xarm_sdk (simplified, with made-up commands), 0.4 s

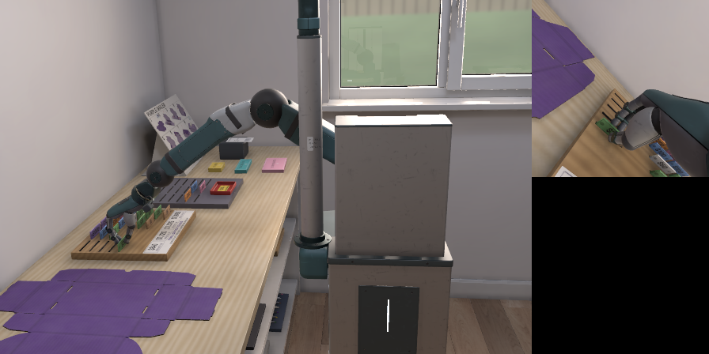R 111 725 47, 7 10 -99, 1 99 10, 9, tips 14 34 125, 24 59 125, 6 58 126. Base. Camera -1303 97 698, 94 14 -31, 13 -99 -4
arm.set_servo_cartesian([111.0, 724.6, 47.3, 174.3, 3.9, 179.3])
arm.set_gripper_position(80)
arm.move_thumb(14.4, 34.5, 124.9)
arm.move_index(23.7, 58.6, 125.5)
arm.move_middle(6.2, 58.5, 125.8)
base.move(0.0, 0.0, 0.0)

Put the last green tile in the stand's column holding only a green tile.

arm.set_servo_cartesian([99.7, 733.4, 67.0, 173.3, 2.9, 179.2])
arm.set_gripper_position(75)
arm.move_thumb(15.2, 35.2, 124.9)
arm.move_index(23.6, 58.8, 125.5)
arm.move_middle(6.2, 58.6, 125.8)
base.move(-0.1, 0.0, 0.0)
